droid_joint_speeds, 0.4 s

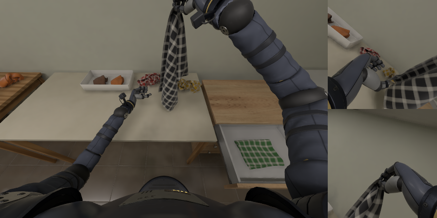R joints 80 37 -53 103 34 -38 44, 654 -48 1385, 72 47 -51, 42 28 86, 0, tips 16 47 121, 20 59 126, 4 55 124, -13 52 122, -28 54 109. L joints 17 22 -25 91 30 -14 81, 649 105 983, 47 -87 -15, -88 -47 0, 43, tips 15 -18 124, 21 -76 125, 4 -76 125, -13 -77 122, -28 -79 109. Torso joints 765. Base. Head 0 52. Camera 126 0 1470, 62 0 -79, 0 -100 0

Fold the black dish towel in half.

[0.00, -0.01, 0.00, 0.00, 0.00, 0.00, 0.00, 1.00, 0.000, 0.000, 0.000, 0.000, 0.000, 0.000, 0.000, 0.000, 0.000, 0.000, 0.000, 0.000, 0.000, 0.000, 0.000, 0.11, -0.22, -0.05, -0.25, -0.08, 0.07, -0.07, 0.55, 0.000, 0.000, 0.000, 0.000, 0.000, 0.000, 0.000, 0.000, 0.000, 0.000, 0.000, 0.000, 0.000, 0.000, 0.000, 0.000, 0.000, 0.000, 0.000, 0.00, 0.00]
